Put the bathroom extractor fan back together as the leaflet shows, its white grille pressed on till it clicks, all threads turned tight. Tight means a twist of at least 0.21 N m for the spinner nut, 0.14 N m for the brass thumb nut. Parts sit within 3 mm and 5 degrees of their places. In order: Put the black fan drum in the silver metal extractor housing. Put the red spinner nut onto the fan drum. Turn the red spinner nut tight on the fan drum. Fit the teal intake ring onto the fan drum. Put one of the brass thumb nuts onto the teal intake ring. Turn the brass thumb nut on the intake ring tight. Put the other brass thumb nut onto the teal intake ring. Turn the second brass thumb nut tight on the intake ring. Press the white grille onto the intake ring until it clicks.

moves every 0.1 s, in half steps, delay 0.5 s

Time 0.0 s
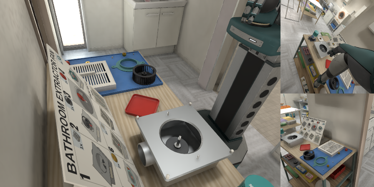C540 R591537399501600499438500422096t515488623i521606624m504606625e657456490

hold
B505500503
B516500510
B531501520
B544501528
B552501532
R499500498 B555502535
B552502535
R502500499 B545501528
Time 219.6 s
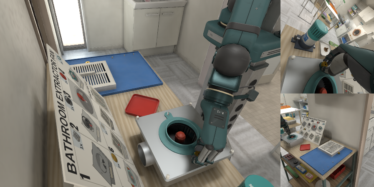C540 R542598313492600500464497407013t512532624i521561625m504558624e582487400

R498504507471540472500t508512497
R501504502490514489500
Rt510513497
hold
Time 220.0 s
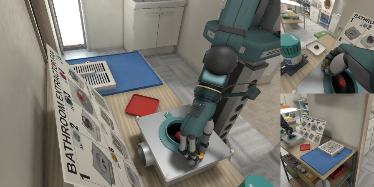C540 R542598313526590465414505450013t512532624i521561625m504560624e580486402

Rt508510497i500496498m500496499
R502504499502498499500t502504500i500499500m500499500
Rt499499500i500501500m500501500
R502504499504496501500t499497500i500503500m500504500
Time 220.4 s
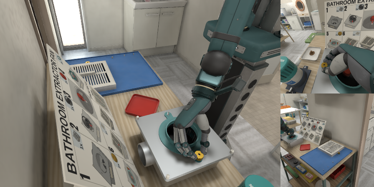C540 R541598314528572437404517478015t510531624i521560625m504562625e579486402

R504504499506494504500t500496499i500505500m500506500
R503502497512484511500
R501500496522472520500t500498500
R501498491533452533500m499505502
R502496489541434545500m499505502
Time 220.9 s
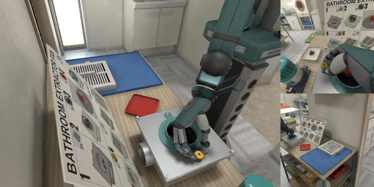C540 R541598314528573438404517477018t510529625i521561625m505562624e579486402

R506496487541422551500m499505502
R507496489537420553500m500501501
R507498491533420552500t502500500i500501500m500498500
R511498494527420552500t504501500
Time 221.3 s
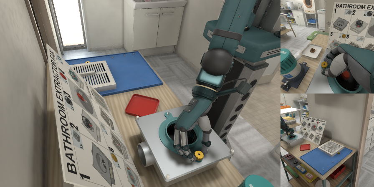C540 R541598314528583452407510464025t510525624i521565625m505565624e579486402

R511498496520432546500i500502500
R509498497512448536500t503501500i500501500
R506500498505472521500
hold
